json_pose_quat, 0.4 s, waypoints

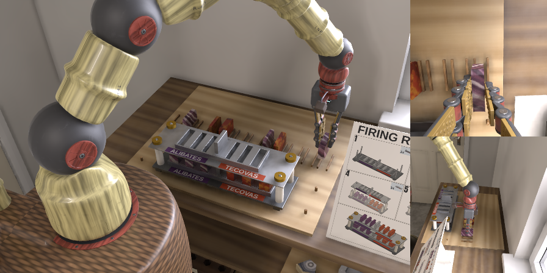R 631 -325 102, 0 0 -100, -3 -100 0, 17. Base. Camera -388 -516 956, 67 38 -63, 44 -90 -8
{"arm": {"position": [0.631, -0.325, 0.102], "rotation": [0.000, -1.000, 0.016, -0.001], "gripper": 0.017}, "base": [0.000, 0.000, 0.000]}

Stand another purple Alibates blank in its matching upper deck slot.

{"arm": {"position": [0.606, -0.263, 0.171], "rotation": [0.000, -1.000, 0.016, 0.001], "gripper": 0.000}}
